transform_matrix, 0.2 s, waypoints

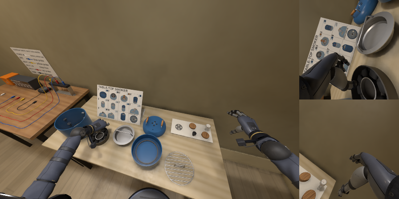R 522 -436 261, 58 0 -82, 82 0 58, 96, tips 15 -12 123, 21 106 124, 4 106 125, -13 107 122, -28 104 102. L 512 404 77, 36 26 -90, -76 63 -12, 37, tips 15 -11 125, 15 -83 125, 6 -44 75, -10 -40 66, -21 -39 59. Base. Head 6 43. Camera 133 8 762, 73 7 -68, 10 -99 0
right matrix: -0.001 0.818 0.575 0.522 1.000 0.001 0.001 -0.436 0.000 0.575 -0.818 0.261; gripper: 0.096; thumb: 0.015 -0.012 0.123; index: 0.021 0.106 0.124; middle: 0.004 0.106 0.125; ring: -0.013 0.107 0.122; little: -0.028 0.104 0.102
left matrix: -0.536 -0.764 0.360 0.512 -0.729 0.634 0.259 0.404 -0.425 -0.123 -0.897 0.077; gripper: 0.037; thumb: 0.015 -0.011 0.125; index: 0.015 -0.083 0.125; middle: 0.006 -0.044 0.075; ring: -0.010 -0.040 0.066; little: -0.021 -0.039 0.059
base: 0.000 0.000 0.000
head: 0.101 0.744

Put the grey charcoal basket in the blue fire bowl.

right matrix: -0.001 0.818 0.575 0.522 1.000 0.000 0.002 -0.436 0.001 0.575 -0.818 0.261
left matrix: -0.536 -0.764 0.358 0.512 -0.730 0.633 0.257 0.404 -0.423 -0.124 -0.897 0.073; index: 0.016 -0.083 0.125; middle: 0.006 -0.043 0.074; ring: -0.010 -0.040 0.065
